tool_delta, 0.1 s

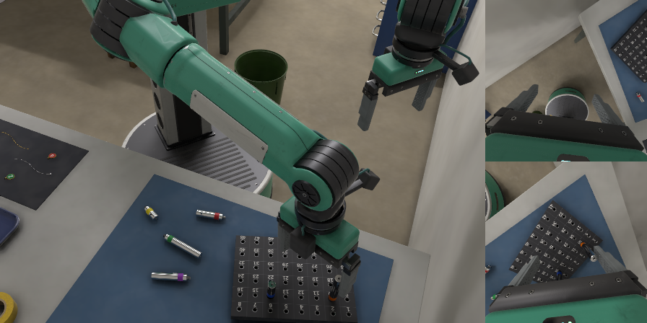R 124 661 365, 7 100 -7, 70 -10 -71, 110. L 271 550 605, 0 100 0, -90 0 -44, 110. Camera 729, 1 75 66, 100 -1 0

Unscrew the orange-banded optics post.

R503489499500500500500 L501499500500500500500
